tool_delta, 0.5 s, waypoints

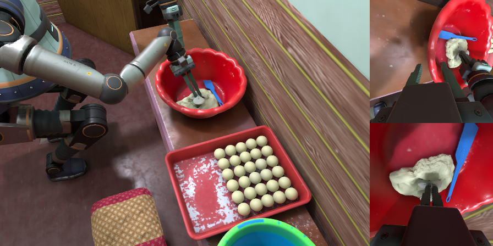R 35 770 690, 45 81 -39, 88 -33 33, 4. L -31 695 885, 25 85 -46, 39 -52 -75, 42. Camera 838, -1 81 59, 100 1 0

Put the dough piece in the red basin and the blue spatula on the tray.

R491508486500500500528 L502500553500500500492
